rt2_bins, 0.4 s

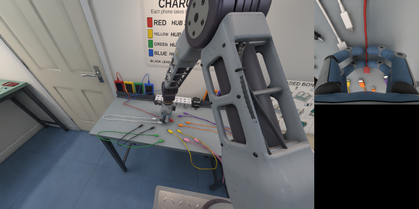R 753 214 848, -5 2 -100, 97 -23 -6, 6, tips 18 -13 130, 18 8 131, -18 9 130, -18 -10 131. Base. Head 9 42. Camera 281 203 1415, 73 11 -67, 15 -99 0

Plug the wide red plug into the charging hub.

0 128 128 128 128 128 128 254 128 132 128 128 124 128 128 130 128 128 125 128 128 128 128 128 128
